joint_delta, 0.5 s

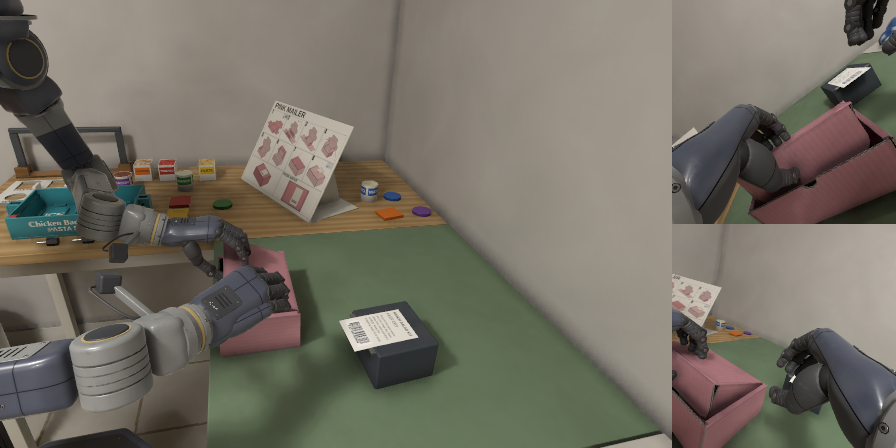R joints -64 -22 72 103 91 -48 -48, 460 -159 162, 35 62 -70, 76 24 60, 28, tips 15 25 124, 21 68 125, 4 68 125, -12 69 122, -28 71 109. L joints 58 23 -126 108 -49 -73 79, 429 19 114, 54 -2 -84, -84 3 -54, 38, tips 14 -19 125, 21 -72 125, 4 -73 125, -12 -71 121, -28 -69 109. Torso joints 620. Base. Camera 428 -674 554, 25 85 -45, 96 -26 4

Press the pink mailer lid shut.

R500500500500500500500501t500500500i500500500m500500500r500500500l500501501 L500488517506534493468486t500496500i500502500m500502500r500500500l500500500 B500500500
